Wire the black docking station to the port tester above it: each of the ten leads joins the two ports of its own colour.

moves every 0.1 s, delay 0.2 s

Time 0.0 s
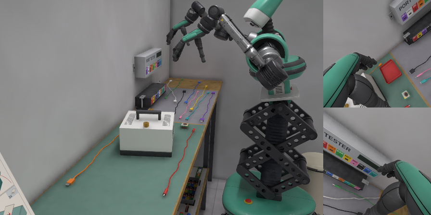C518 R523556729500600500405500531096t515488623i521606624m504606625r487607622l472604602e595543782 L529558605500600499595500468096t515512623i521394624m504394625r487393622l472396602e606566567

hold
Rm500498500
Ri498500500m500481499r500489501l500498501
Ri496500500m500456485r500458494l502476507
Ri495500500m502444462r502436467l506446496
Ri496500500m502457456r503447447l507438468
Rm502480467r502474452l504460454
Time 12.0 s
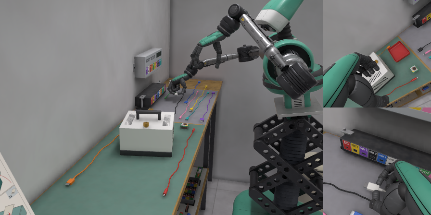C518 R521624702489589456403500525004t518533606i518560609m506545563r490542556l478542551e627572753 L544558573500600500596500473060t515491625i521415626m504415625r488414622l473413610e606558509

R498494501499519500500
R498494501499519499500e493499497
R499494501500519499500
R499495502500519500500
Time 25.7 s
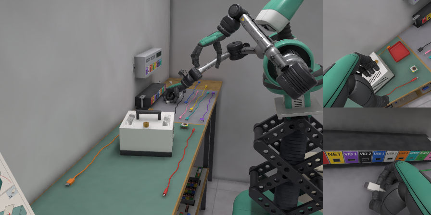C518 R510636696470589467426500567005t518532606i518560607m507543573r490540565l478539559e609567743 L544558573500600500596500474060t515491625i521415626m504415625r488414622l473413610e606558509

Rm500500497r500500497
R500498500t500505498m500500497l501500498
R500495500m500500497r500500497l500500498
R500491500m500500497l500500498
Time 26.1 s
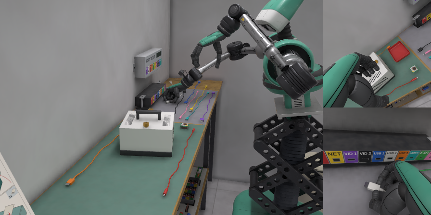C518 R510635696470589467426500567004t518533606i518560608m507544570r490540561l479540555e609567743 L544558573500600500596500474060t515491625i521415626m504415625r488414622l473413610e606558509

R500488500t500503499i501497498m500500497r500501497l500500498
R501489500t500502499m500501498l500501499
R500491500i500497499r500502499
R500495500
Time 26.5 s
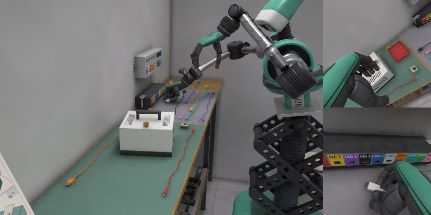C518 R510632696470589467426500567004t518533606i518560608m507544566r490540559l479540553e609566744 L544558573500600500596500473060t515491625i521415626m504415625r488414622l473413610e606558509

Rm500500501r500501501l500500501
hold
hold
R502495499t500503499i501496498
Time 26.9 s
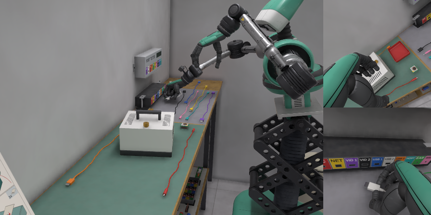C518 R510630696470589467426500567004t518533606i518560608m507544566r490542559l478541554e610565744 L544558573500600500596500473060t515491625i521415626m504415625r488414622l473413610e606558509

R504489499500502500500m500500499r499500499l500500499
R505483501500507500500t500504499i501495498l500501499
R505481503500512500500m500500498r500501498l500501498
R504482504500516500500
R502487504500518500500i501494497
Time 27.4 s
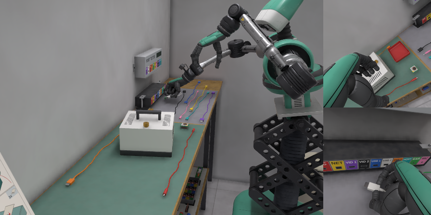C518 R511625696468589469431500572004t518533606i518560608m507544565r490542558l478541553e610563745 L544558573500600500596500473060t515491625i521415626m504415625r488414622l473413610e606558509

R501491505500517500500t501506498m500501499
R501493505500517500500t501507497i501493496r499500499
R501494505500517500500t501504498i501495497e489496491
R501496505500518500500t500505498
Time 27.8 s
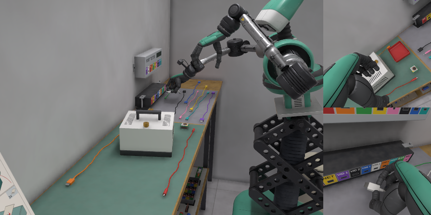C518 R512620699461589477450500587004t518533607i518560608m507545564r490543557l478542552e607562742 L544558573500600500596500474060t515491625i521415626m504415625r488414622l473413610e606558509

R501497505500518500500t500504498
R501499505500518500500
R501501505500518500500
R501502505500518500500
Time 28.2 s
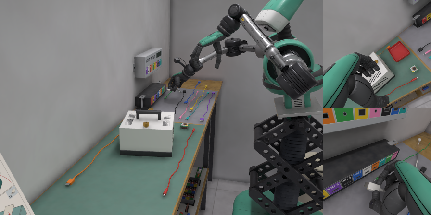C518 R512619701456589488474500597005t518533606i518560608m507545563r489542556l478542552e602562738 L544558573500600500596500474060t515491625i521415626m504415625r488414622l473413610e606558509

R501503505500518500500
R500505505500518500500
R500507505500518500500
R498508505500517500500
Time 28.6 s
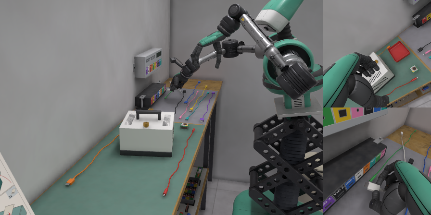C518 R513620704454589499500501600005t518533606i518560608m507545563r489542556l478542552e597564732 L544558573500600500596500474060t515491625i521415626m504415625r488414622l473413610e606558509

R493512506500515500500
R487516507500513500500
R486514506500508500500
R489510504t501505498
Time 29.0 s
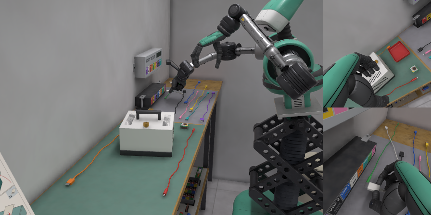C518 R511624707455589510524501597005t518533606i518560608m507545563r489542556l478542552e592568725 L544558573500600499596500474060t515491625i521415626m504415625r488414622l473413610e606558509

R495505502t501504498
hold
R500499500
hold
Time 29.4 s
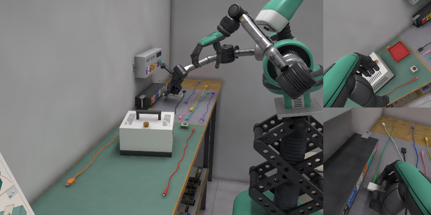C518 R507628708456589512528501596005t518533606i518560608m507545563r489542556l478542552e591569722 L544558573500600500596500473060t515491625i521415626m504415625r488414622l473413610e606558509

hold
hold
R500499500
hold
R500499499
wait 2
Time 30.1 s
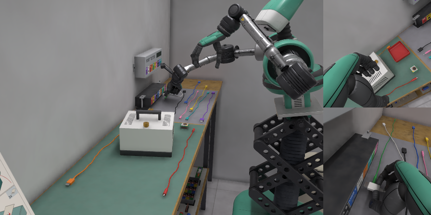C518 R507628708456589512528501596005t518533606i518559608m507545563r489542556l478542552e591569722 L544558573500600500596500474060t515491625i521415626m504415625r488414622l473413610e606558509

hold
R497500501500499500500
R495500501500498499500
R495500501500498499500
R495500501
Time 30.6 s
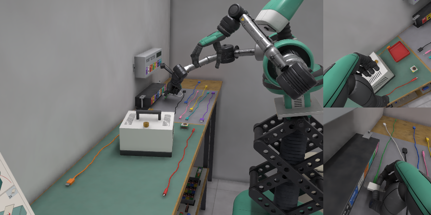C518 R506628708456589511527501596005t518533606i518559608m507545563r489542556l478542552e590569721 L544558573500600500596500474060t515491625i521415626m504415625r488414622l473413610e606558509

R496500502
R496500501
hold
Ri501494497
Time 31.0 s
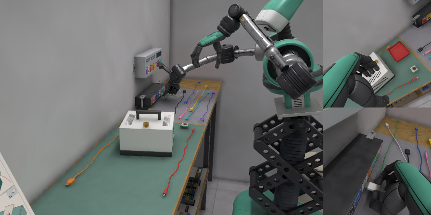C518 R504628709456589511526501597005t518533606i518560608m507545563r489542556l478542552e590569720 L544558573500600500596500473060t515491625i521415626m504415625r488414622l473413610e606558509

Rt500505498
Rt500506498i501492496
R499499501t501509496i502490494
R497499501500502500500t502516492i503484490m500499501r500500501
R495500502500503500500t503524486i505478484
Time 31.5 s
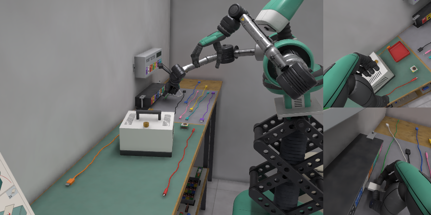C518 R504628709456589511526501597005t518533606i518560608m507545563r489542556l478542552e590569720 L544558573500600500596500473060t515491625i521415626m504415625r488414622l473413610e606558509

R493500502500504500500m500500499r500501500
R492500502500505501500i504477483
R492500501500505501500t506523486r500501499
R492500501
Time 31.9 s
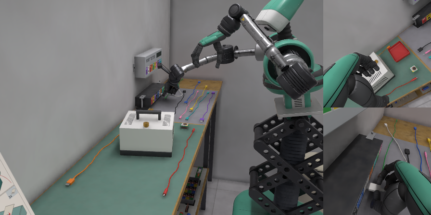C518 R503628710457589513530501595004t515534606i519560608m507545564r490543557l478542552e588569717 L544558573500600500596500473060t515491625i521415626m504415625r488414622l473413610e606558509

R493499502500501500500
hold
hold
R499500500t506518490i504482488
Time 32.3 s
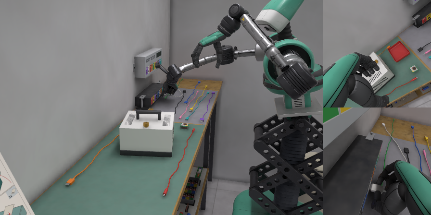C518 R501628710457589515534501594004t514534606i518560608m507545563r490543556l478542552e587569715 L544558573500600500596500474060t515491625i521415626m504415625r488414622l473413610e606558509

R501500500t502507497i501493497
R503500500500499500500t500499500i500501500
R506499499500497500500
R509499498500496500500t499497500i500502500
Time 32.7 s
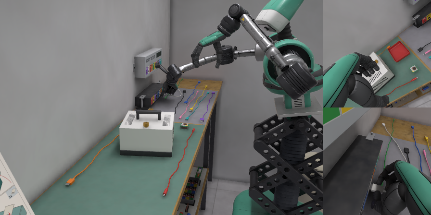C518 R501628710457589515533501594004t515533606i518560608m507545563r490543556l478542552e588569716 L544558573500600500596500474060t515491625i521415626m504415625r488414622l473413610e606558509

R512499498500495500500i500502500
R511499497501495499500
R508499498501496499500t501500500i500502500m500499502r500499501l500499501
R504500497t502500500m500499505r500499502l501498503
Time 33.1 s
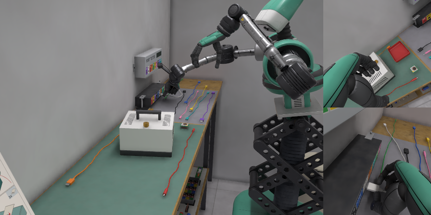C518 R505628709456589512527500596008t514531606i518562609m507545563r490543556l478542552e590569721 L544558573500600500596500473060t515491625i521415626m504415625r488414622l473413610e606558509

R500500496t503500500i500500499m500498507r500499503l500499503
R499500496m500499507r500498507l501499506
Rm500500506
Rm500501504r500500504
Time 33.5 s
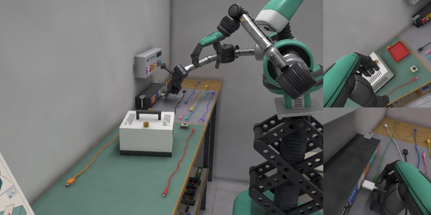C518 R506628707456589512525500597008t516530606i518563608m507543568r490542559l478540554e590569721 L544558573500600500596500474060t515491625i521415626m504415625r488414622l473413610e606558509

Rr500500502l500500502
Rt501503500i500497500m499500502r500500502
R501500501t500505500i500495500r500499502
R502501503l501500501
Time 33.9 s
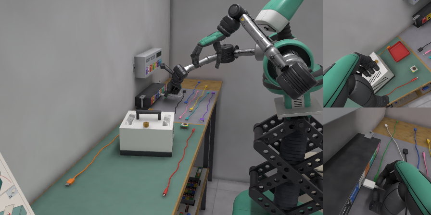C518 R506628707456589512525500597008t517530606i518563608m507544573r490541565l478539559e590569721 L544558573500600500596500474060t515491625i521415626m504415625r488414622l473413610e606558509

R502501504t500503500i500495500
R502501504
Rt500501500
Rt500502500i500499500
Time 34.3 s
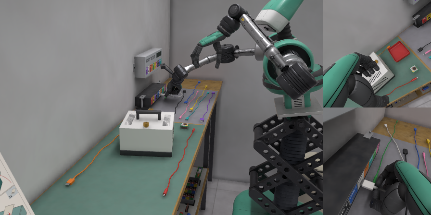C518 R507628708456589512525500597000t517535607i518558608m506543574r490540566l479539560e591569722 L544558573500600500596500473060t515491625i521415626m504415625r488414622l473413610e606558509

R498499500
R497498500t501501498i501496498m500500499r500500499l500500499
R496498500500501500500t501500500i500499500m501500500r501500500l500499500
R495498500500502501500t500501499i500497499r500500499
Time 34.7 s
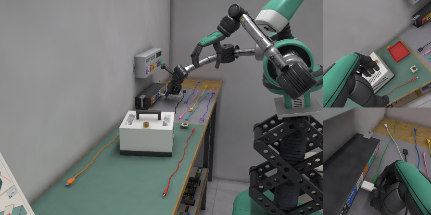C518 R506628709456589512525500597000t517537607i518557608m506543574r490540566l479539560e591569722 L544558573500600500596500474060t515491625i521415626m504415625r488414622l473413610e606558509

R493499501500503501500t501504498i501496498m500500498r500500498l500500498
R492499502500503500500t501505497i501494497m500500497r500500497l501500497
R490500502500503500500t501505498r500500497
R489501502500503501500t502504499m500500497r500500497l501501497
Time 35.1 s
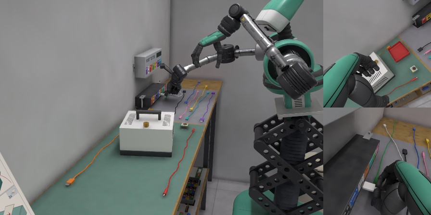C518 R506628709457589513528500596000t517538605i519555607m507543573r490540565l479539559e590569720 L544558573500600500596500473060t515491625i521415626m504415625r488414622l473413610e606558509

Rt502503499m500500497r500500497
Ri501495498m500500497r500500497l500500498
Rm500500497r500500497l500500498
Rm500500497l500500498
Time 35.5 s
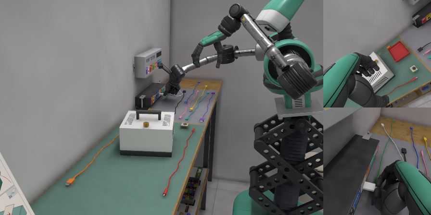C518 R505628709457589515532500595000t517539605i519556607m507543569r490540561l479540555e589569718 L544558573500600500596500473060t515491625i521415626m504415625r488414622l473413610e606558509

R494500502t501502499i501496499m500500498
R497500501t500501500i500499500m500500501r500500501l500500501
R500500501t500499500i500501500m500500502
R500500500t500498500
R500500500t500497500i500503500
